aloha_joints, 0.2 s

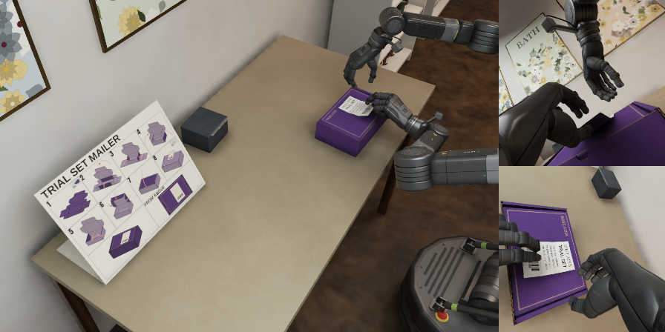R joints 87 10 -69 48 75 -74 -10, 648 -45 130, -15 -15 -98, 69 70 -21, 40, tips 15 19 124, 21 74 125, 4 74 125, -13 75 122, -28 77 109. L joints 75 23 -109 103 -36 -89 111, 571 30 111, 88 -4 -47, -47 2 -88, 19, tips 15 -30 124, 23 -63 125, 6 -64 126, -10 -40 66, -21 -39 59. Torso joints 243. Base. Camera 174 1229 1089, 41 -55 -73, -80 -60 0
[1.302, 0.400, -1.906, 1.801, -0.631, -1.561, 1.933, 0.20, 0.015, -0.030, 0.124, 0.023, -0.063, 0.125, 0.006, -0.064, 0.126, -0.010, -0.040, 0.066, -0.021, -0.039, 0.059, 1.524, 0.166, -1.213, 0.840, 1.317, -1.299, -0.171, 0.42, 0.015, 0.019, 0.124, 0.021, 0.074, 0.125, 0.004, 0.074, 0.125, -0.013, 0.075, 0.122, -0.028, 0.077, 0.109, 0.243, 0.000, 0.000, 0.000]

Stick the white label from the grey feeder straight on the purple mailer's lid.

[1.294, 0.398, -1.908, 1.794, -0.637, -1.561, 1.937, 0.21, 0.014, -0.029, 0.124, 0.023, -0.064, 0.125, 0.006, -0.064, 0.126, -0.010, -0.040, 0.066, -0.021, -0.039, 0.059, 1.524, 0.166, -1.213, 0.839, 1.318, -1.299, -0.172, 0.42, 0.016, 0.019, 0.124, 0.021, 0.074, 0.125, 0.004, 0.075, 0.125, -0.013, 0.075, 0.122, -0.028, 0.077, 0.110, 0.243, 0.000, 0.000, 0.000]
